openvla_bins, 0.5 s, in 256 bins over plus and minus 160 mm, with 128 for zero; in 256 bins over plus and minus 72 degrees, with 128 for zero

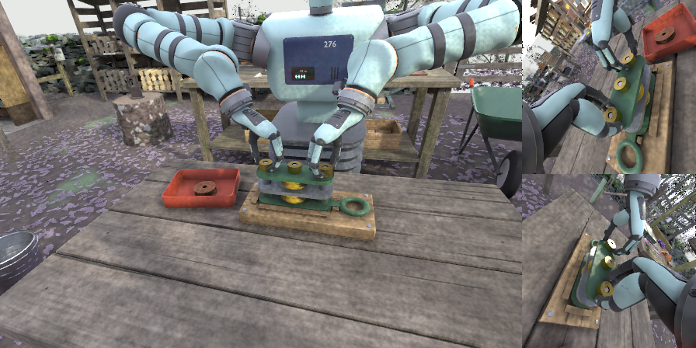R 9 -24 550, 5 86 51, 78 28 -55, 25, tips 13 22 104, 17 60 105, 4 60 105. L 126 -12 517, 8 86 51, 81 -35 47, 25, tips 13 -22 104, 18 -59 105, 3 -60 105. Base. Camera 377, -7 -86 -50

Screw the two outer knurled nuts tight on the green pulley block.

128 128 128 128 125 126 18 130 146 121 128 117 124 128 123 126 127 128 128 128 124 126 16 130 114 122 127 137 126 128 134 127 128 128 128
